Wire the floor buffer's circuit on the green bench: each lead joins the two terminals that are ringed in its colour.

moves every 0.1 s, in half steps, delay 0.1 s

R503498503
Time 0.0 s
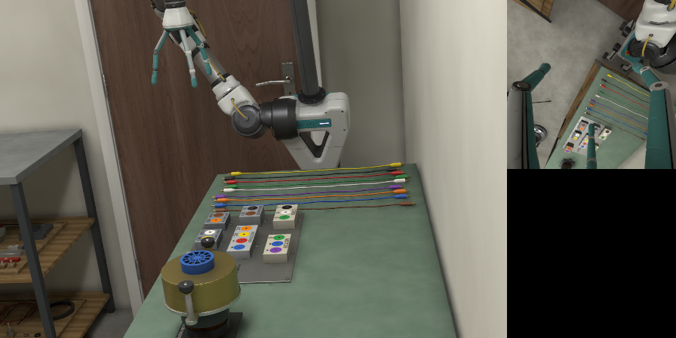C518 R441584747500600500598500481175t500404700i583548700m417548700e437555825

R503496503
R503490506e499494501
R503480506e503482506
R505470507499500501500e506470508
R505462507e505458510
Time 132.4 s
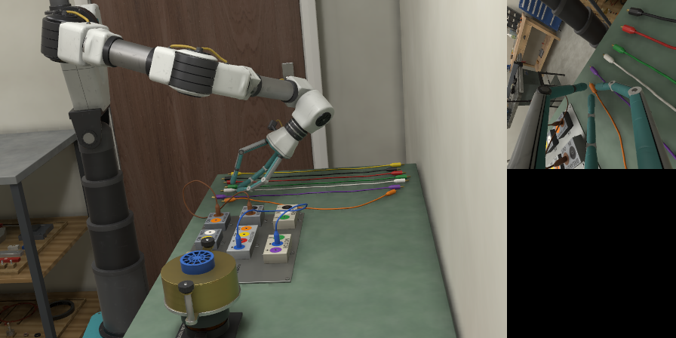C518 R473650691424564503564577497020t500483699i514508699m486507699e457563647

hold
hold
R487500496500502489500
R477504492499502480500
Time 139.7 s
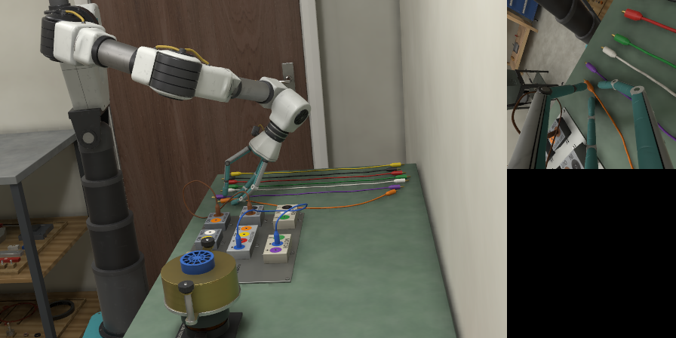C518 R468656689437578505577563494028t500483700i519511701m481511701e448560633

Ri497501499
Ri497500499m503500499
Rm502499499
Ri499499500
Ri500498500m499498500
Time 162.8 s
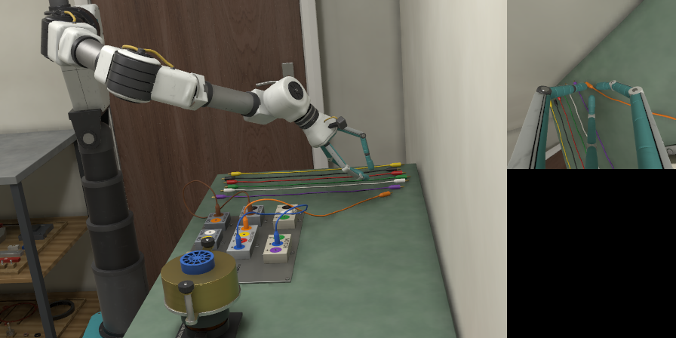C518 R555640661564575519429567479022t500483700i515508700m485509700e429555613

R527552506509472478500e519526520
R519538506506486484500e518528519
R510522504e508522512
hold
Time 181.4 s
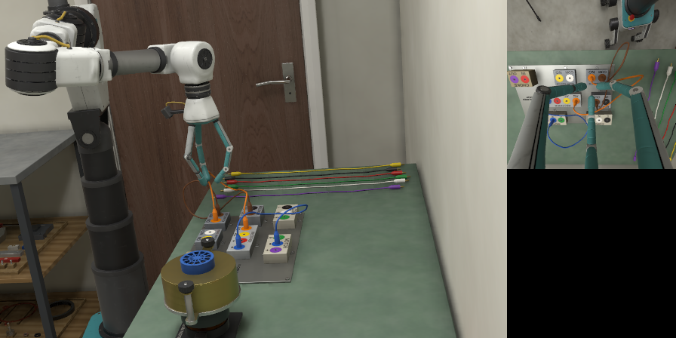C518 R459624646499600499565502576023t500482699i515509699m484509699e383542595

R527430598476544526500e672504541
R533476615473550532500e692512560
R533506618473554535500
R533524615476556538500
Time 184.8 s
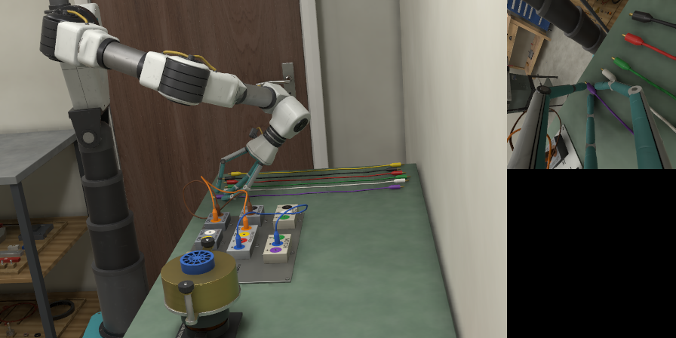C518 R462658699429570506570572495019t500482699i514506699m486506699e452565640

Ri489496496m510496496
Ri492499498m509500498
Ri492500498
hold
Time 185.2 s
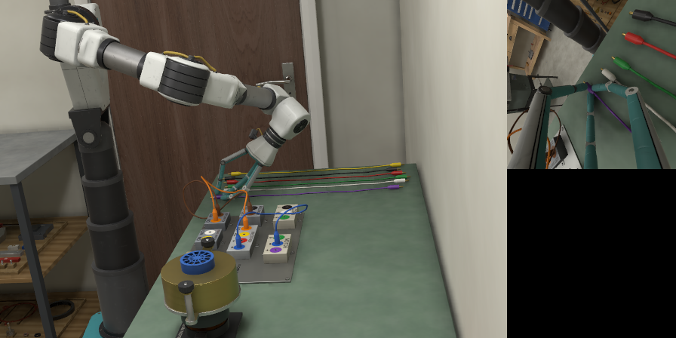C518 R461658699429570506570572495011t500484699i509503698m491503698e451566640

hold
hold
R499498501
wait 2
R499490501
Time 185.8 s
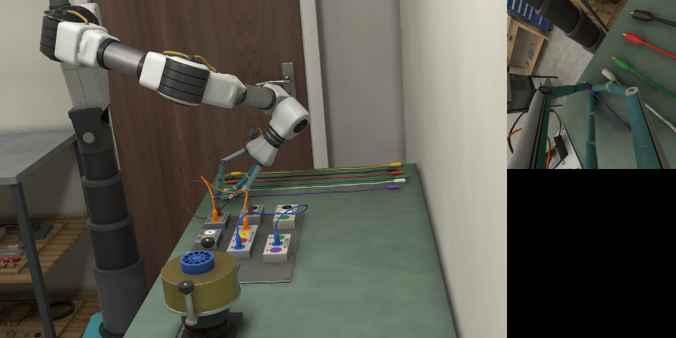C518 R461658698429570506569572495011t500484699i509503698m491503698e452566640

R499482501
R499472501
R497466503
R497468503
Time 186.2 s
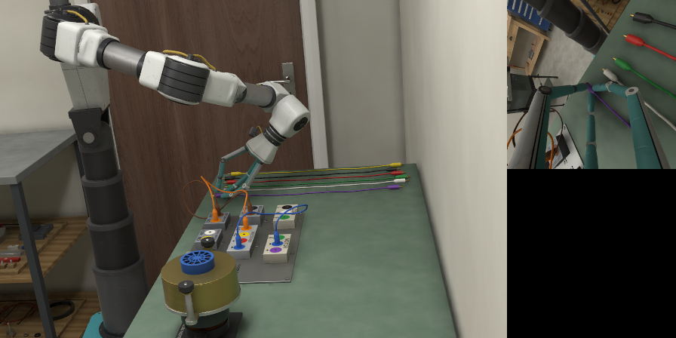C518 R462656698429570506570572495011t500484699i509504698m491504698e451565639

R497472503
R497482503
hold
hold
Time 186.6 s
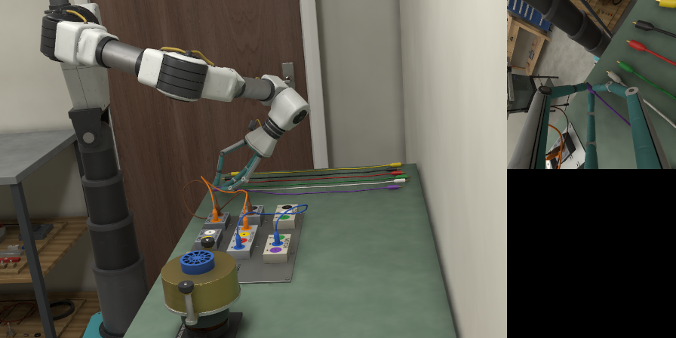C518 R461652699429570506570572495011t500484699i509504698m491504698e451563638

hold
R500472497
R501444493499502499500
R504400484498508490500e480438451
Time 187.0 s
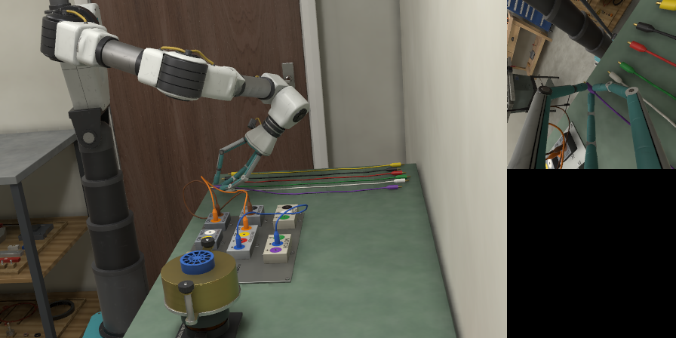C518 R461650698428570506569572495011t500484699i509504698m491504698e451562638

R502372474496514480500
R504358457495520470500
R506364440493522463500
R512388416491526456500
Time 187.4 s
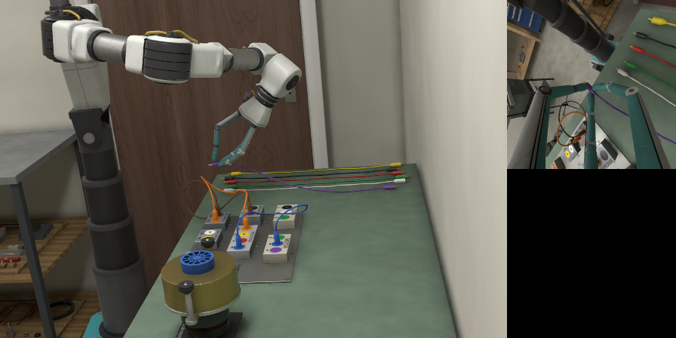C518 R463630693438578510577562487011t500484699i509503698m491504698e445550627

R518418397488528454500
R521450383485530451500
R523474377481530450500
R523488377477530449500e374488433
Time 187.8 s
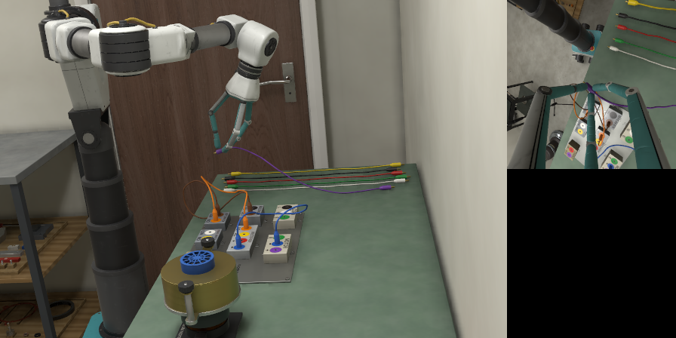C518 R468618676464592512587538470011t500484699i509503698m491504698e427541611

R523492380474530449500e379494445
R524494383473530450500e386498455
R524496386470530450500
R524498386467530450500
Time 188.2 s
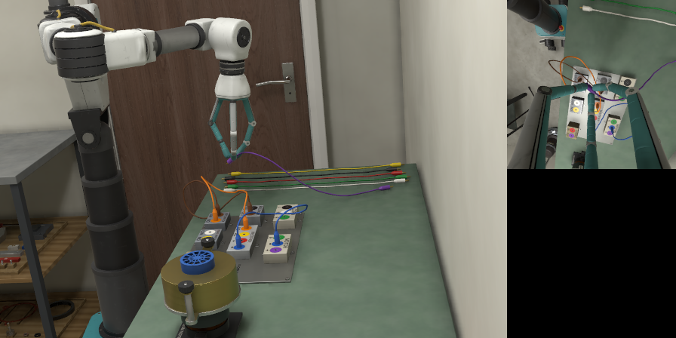C518 R475618654494600502587506451011t500484699i509503698m491504698e407539601

R524498386466530452500
R525500384464528453500
R528498384461528456500
R529500383460526458500
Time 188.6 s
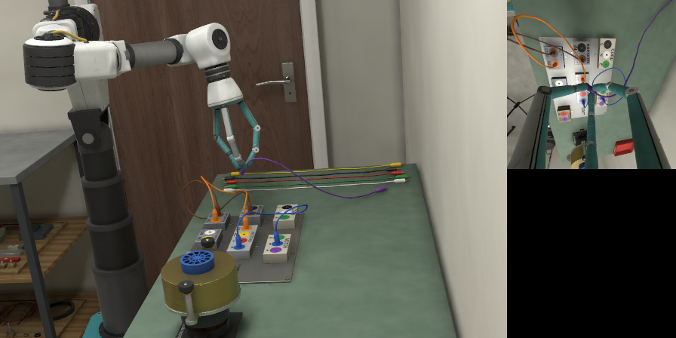C518 R481618633520596482575473439011t500484699i509503698m491505698e392541597

R532502380460526461500
R533510376460524463500
R533524376462522468500
R529556388463518472500
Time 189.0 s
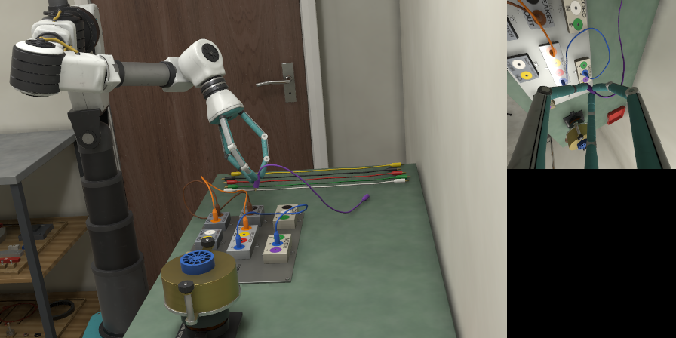C518 R488618611535584457556445438011t500484699i509503698m491505698e386543596

R525588408469512477500
R515606443480506484500
R507606471e533520506
R500584492496500496500
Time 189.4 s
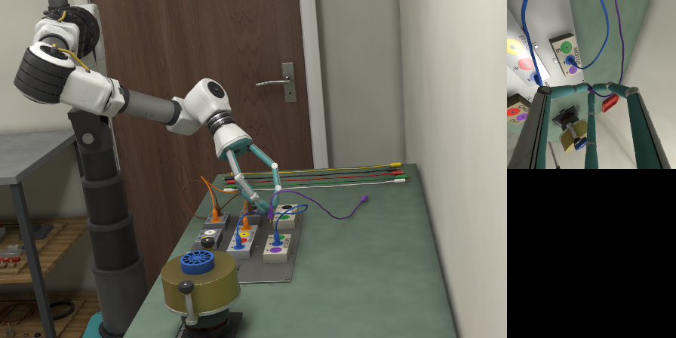C518 R493632595540571442544430444011t500484699i509503698m491505698e388546596

R500558500
R499532501
R497514503
hold
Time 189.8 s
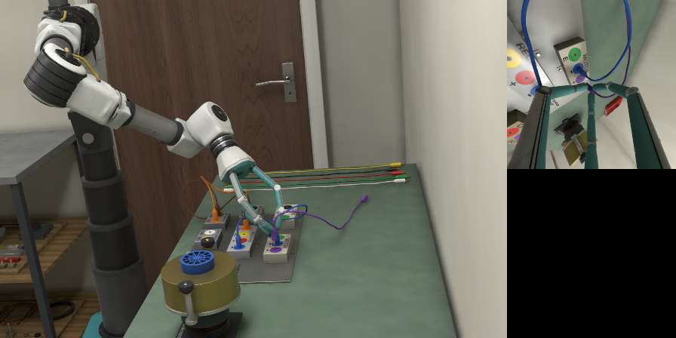C518 R493642594541570442543429445011t500484699i509503698m491505698e393549597

hold
hold
hold
hold
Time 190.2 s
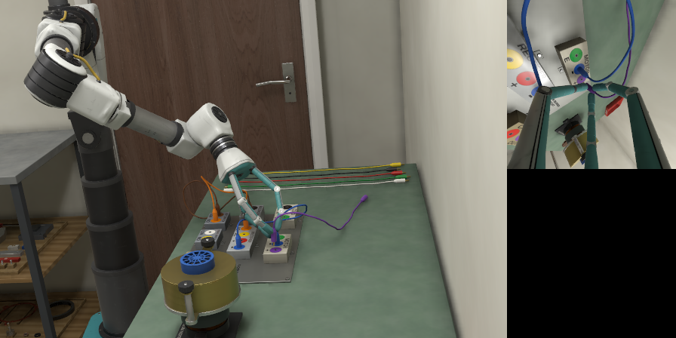C518 R493643594541570442543429445011t500484699i509503698m491505698e393549597

hold
hold
R499496501
hold
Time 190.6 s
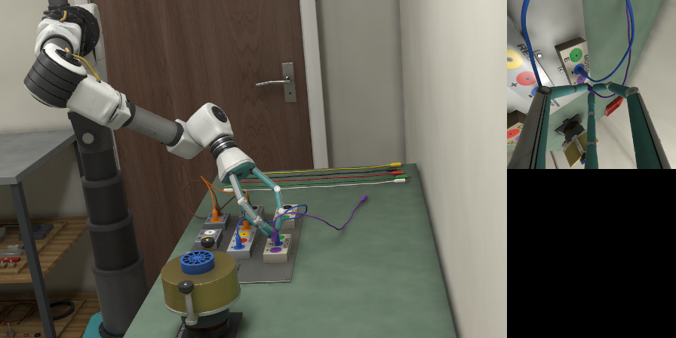C518 R493643594541570442543429445011t500484699i509503698m491505698e393549597

hold
R496502504502500489500
R494510503503500481500
R493512502505500483500
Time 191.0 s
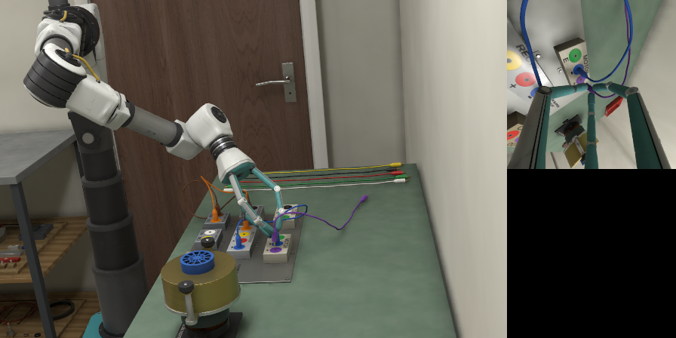C518 R493643594543569442541428444011t500484699i509503698m491505698e393549597

R496510499
R499504499
R500504500
R499504501
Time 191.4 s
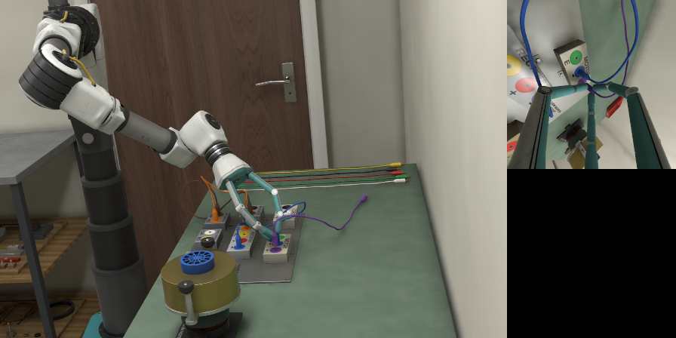C518 R493645594547568443537427443011t500484699i509503698m491505698e391549597

R499506501
R497504503
R497504503
hold
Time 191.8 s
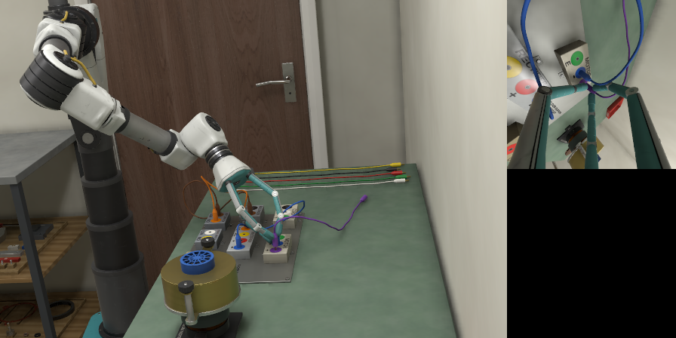C518 R493646594547568443537427443011t500484699i509504698m491505698e391549597

hold
hold
R499500499
R500500497
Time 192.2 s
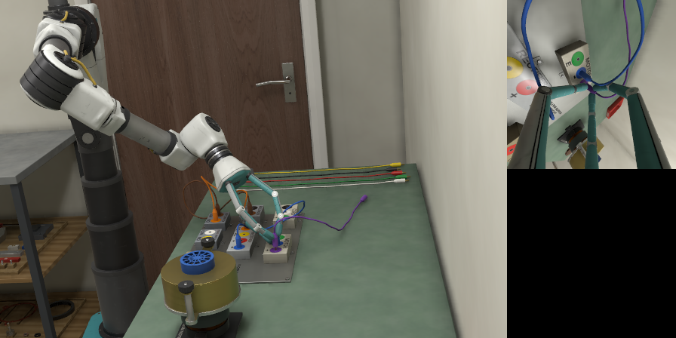C518 R493646594547568443537427443012t500484699i509504698m492506698e391550597

R497500497
R493500499
R492500503
R493500507
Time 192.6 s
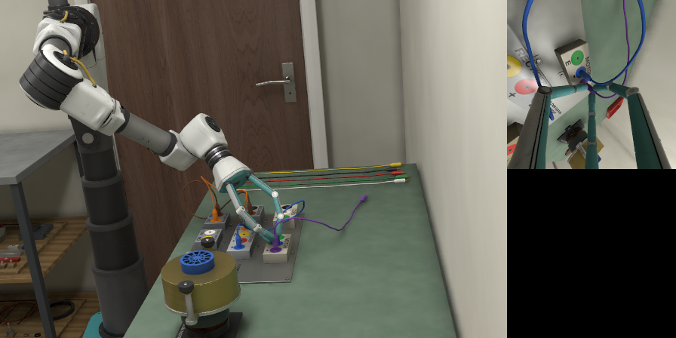C518 R493646594547568443537427443012t500484699i509505698m491506698e391549597

R498500509
R502502510
R504502504
R504502501
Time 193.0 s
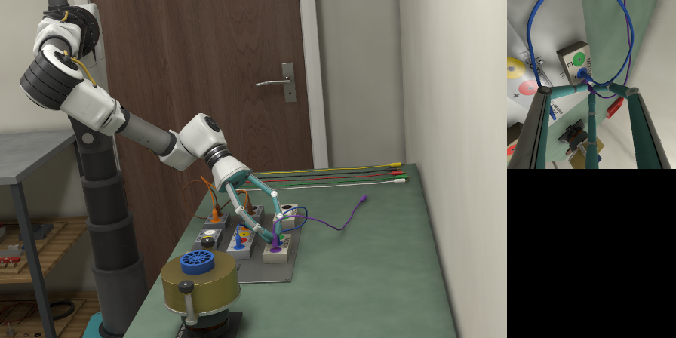C518 R493646595547568443537427443012t500484699i509505698m491507698e391550597

R501502496
R497502497
R494504497
R493506502
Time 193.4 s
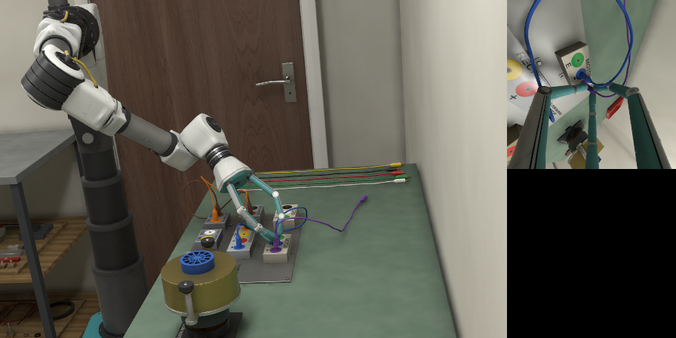C518 R493646594547567443537426443012t500484699i510505698m492507698e392550597

hold
hold
R496502502
R497500500
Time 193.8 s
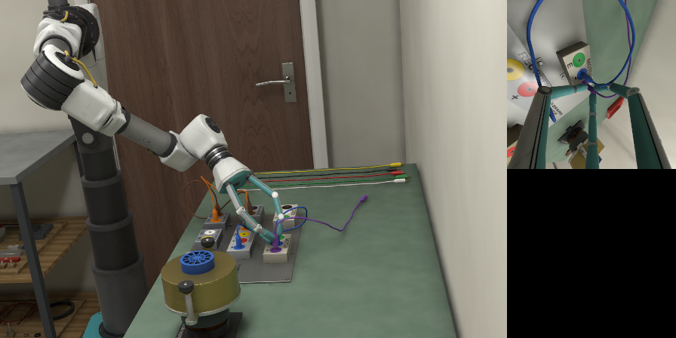C518 R493647594547567443537426443013t500484699i510506698m492508698e392550597

hold
hold
R496498499501500493500
R494496500501500484500
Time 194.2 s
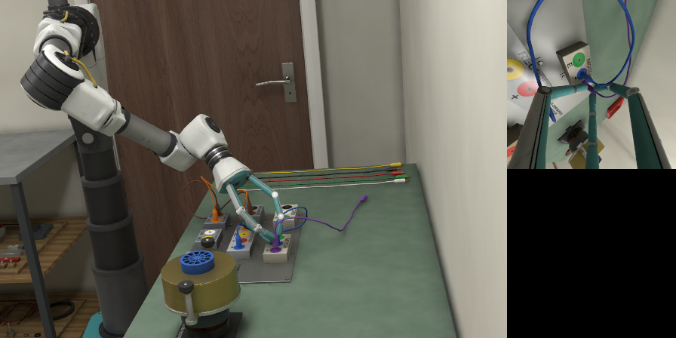C518 R493647594547567443537426443013t500484699i510506698m492508698e391550597

R494494500
hold
R497496500
R496500499
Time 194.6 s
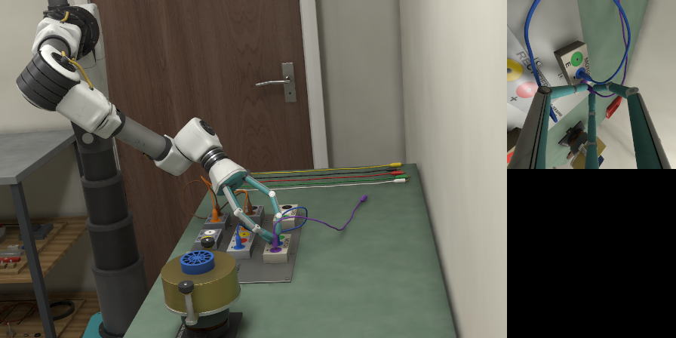C518 R493646594552564444532424443012t500484699i509504698m491506698e390550597

R496500502
R496502504
R500502506
R502502504
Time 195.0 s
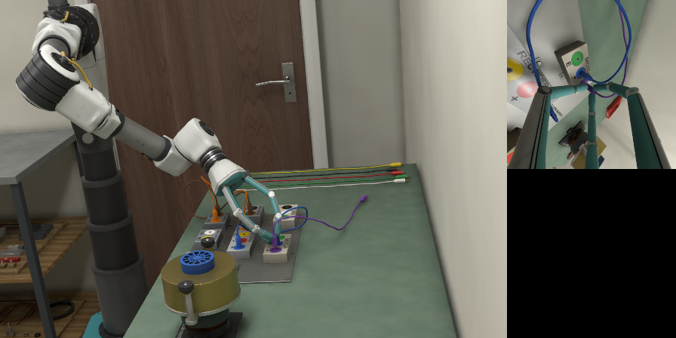C518 R493646594552564444532424443012t500484699i509504698m491507698e389550597

R501502501
R499502499
R497504500
R494504500
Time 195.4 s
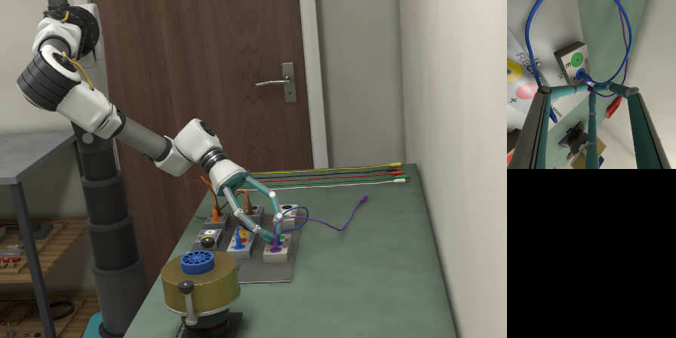C518 R493646594552564444532424443012t500484699i510505698m492507698e390550597

R494506503
R496506504
hold
R499506504
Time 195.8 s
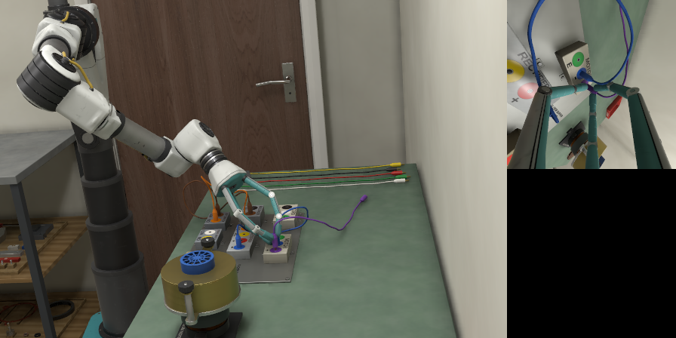C518 R493647594552564444531424443013t500484699i510506698m492508698e390550597

R497504503
R499502501
hold
hold
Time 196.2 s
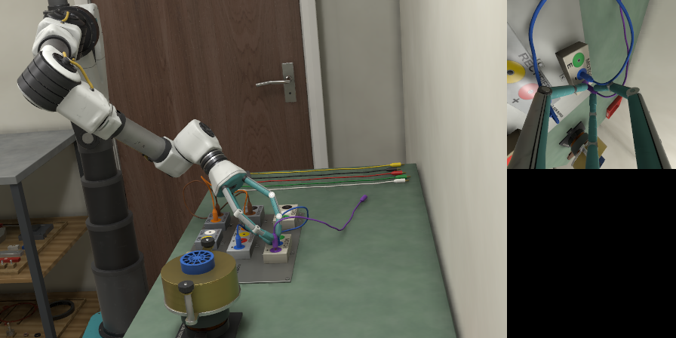C518 R493647594552564444532424443013t500484699i510506698m492508698e390550597

R499496501
R499492501
R499490501501500499500
R499492501503500497500
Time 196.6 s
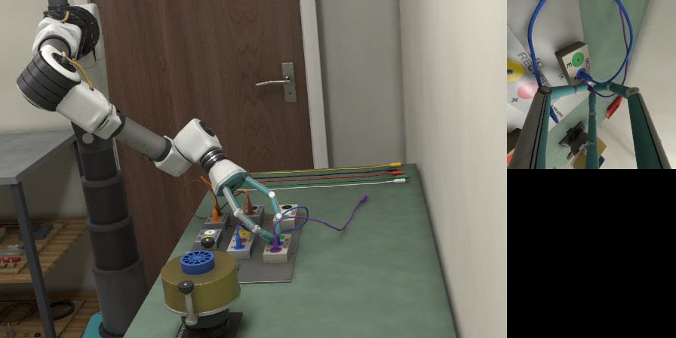C518 R493646594552564444532424443012t500484699i509505698m491507698e390550597

R499494501503500494500
R500496500503500494500
hold
hold
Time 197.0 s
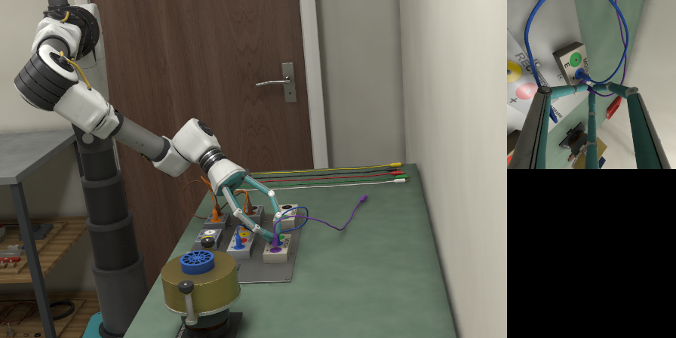C518 R493646594554564445530424442011t500484699i509504698m491506698e388550596

hold
hold
hold
R496500502504500496500
R494502503505500491500
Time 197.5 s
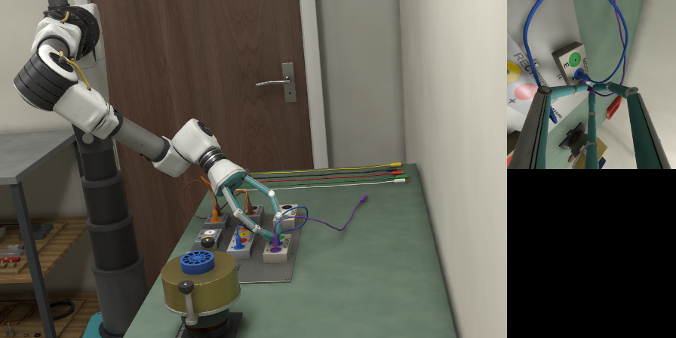C518 R493646594554564445529425441011t500484699i509504698m491506698e388549596

R493502502507500490500
R494502500505500491500
R497502500504500493500
R499504501
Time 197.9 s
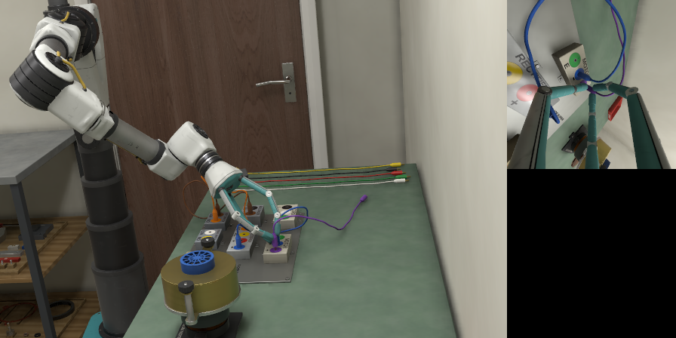C518 R493646594557563447525425439012t500484699i509504698m492507698e386549596

R497504503
R497504506
R499504501
R500504500
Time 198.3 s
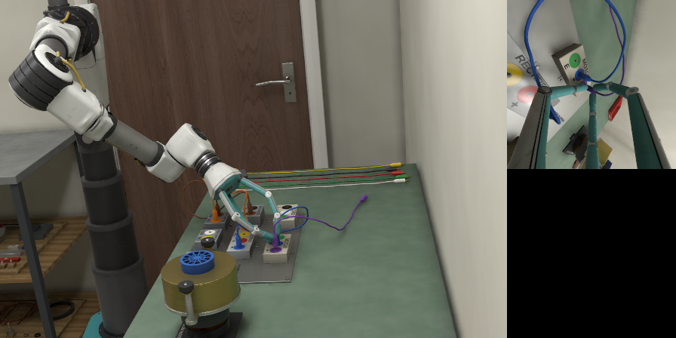C518 R493646594558562447524425438012t500484699i510504698m492508698e386549596

hold
R497504500
R494506503
hold
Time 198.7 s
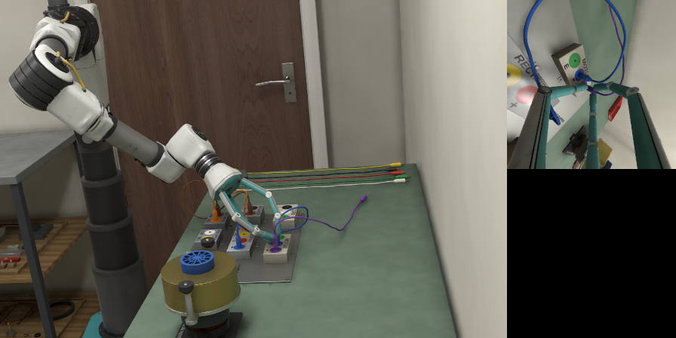C518 R493647594558562447524425438013t500484699i510505698m492509698e386549596

R494508503
hold
R497508503
hold
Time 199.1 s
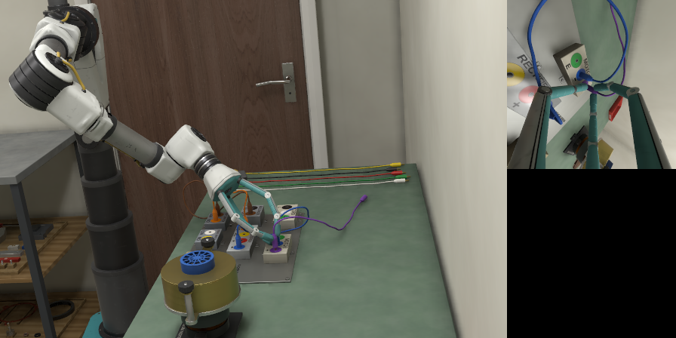C518 R492647594558562447524425438014t500484699i510506699m493509698e386549596

R499504501
hold
hold
hold
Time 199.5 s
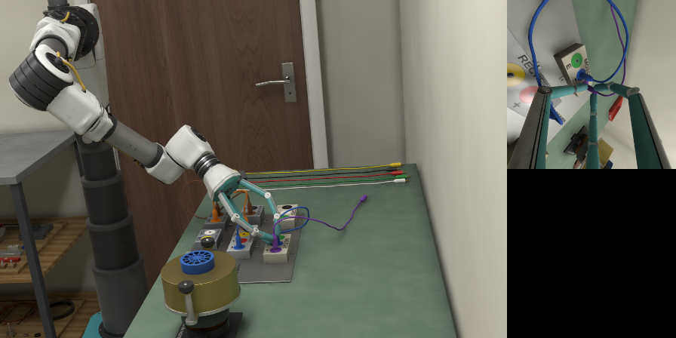C518 R492647594558562447524425438014t500484699i511506699m493509698e386549596

R497502497501488501500
R496502496501476501500
R491500492501466501500
R491502492500466500500
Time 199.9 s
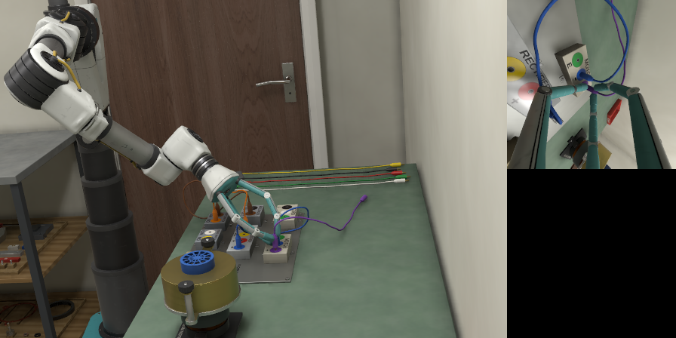C518 R492647594562562452529425440014t500484699i511506699m493509698e384548596

R494502497500488500500
R500502506500514500500
R508502512501536501500
R509504514500548503500
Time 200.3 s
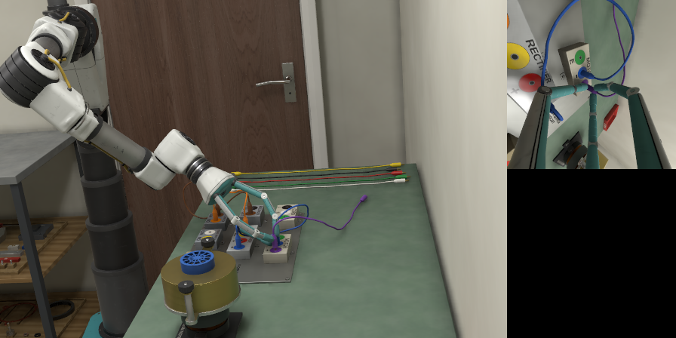C518 R492647594564562455531425441013t500484699i510506699m492509698e380546595

R509504514500548503500
R505504513499540501500
R499504507500514500500
R494504500500488500500
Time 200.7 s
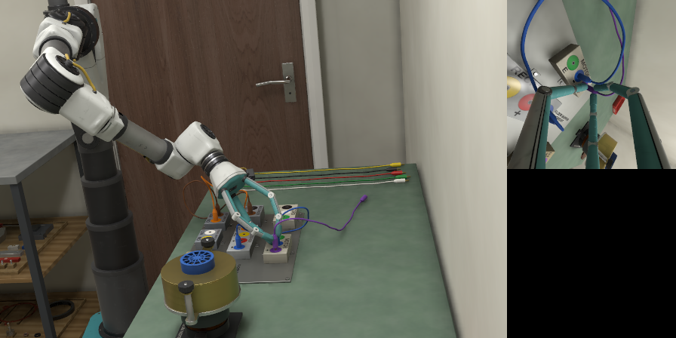C518 R493647594551562440516425435014t500484699i510506699m492509698e391551597

R488504495500466500500
R486504492500460503500
R488506495500468503500
hold
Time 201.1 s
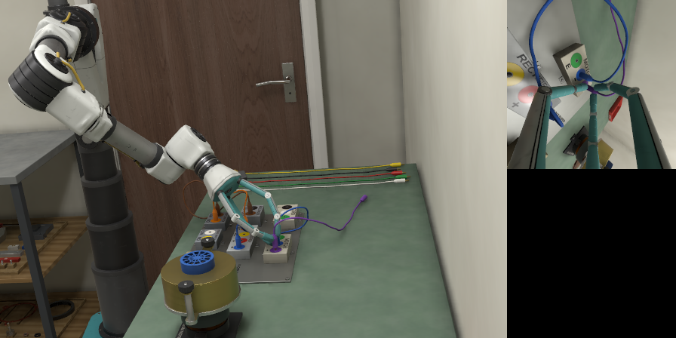C518 R492647594560562449526425439014t500484699i510506699m492509698e386549596

R499502501
hold
hold
hold
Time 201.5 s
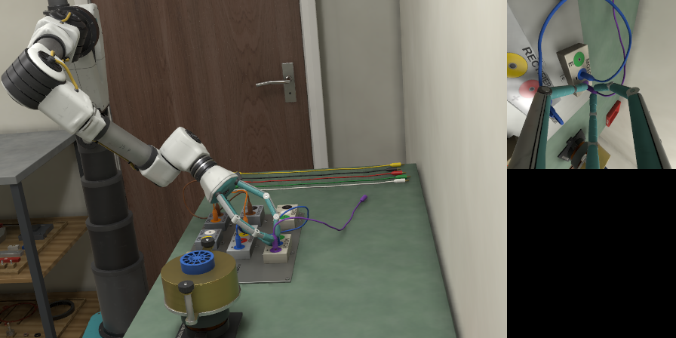C518 R492647594562562452529425441013t500484699i510506699m492509698e383548596

hold
R496502499500484500500
R494502495500474500500
R494502497500486500500
R499502504501512501500
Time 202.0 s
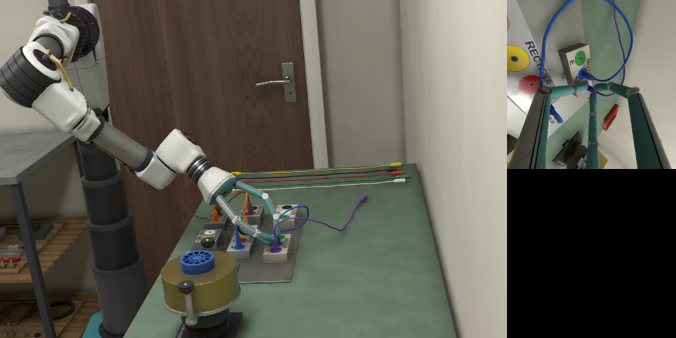C518 R492647594566562457534425443013t500484699i510506699m492509698e380547595

R506502511501536501500
R509504514500546500500e570530510
R506504514500544500500e571524511
R503504508500532500500e556518510
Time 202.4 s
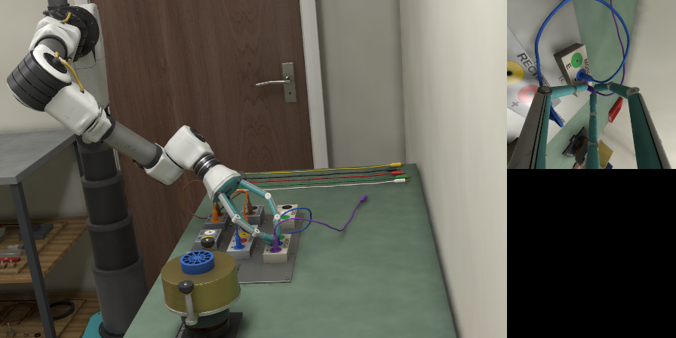C518 R493648594557562447523425438014t500484699i510506699m492509698e385549596

R497502503499508501500
R494504497500484503500
R490502493501468501500
R488504492501462501500
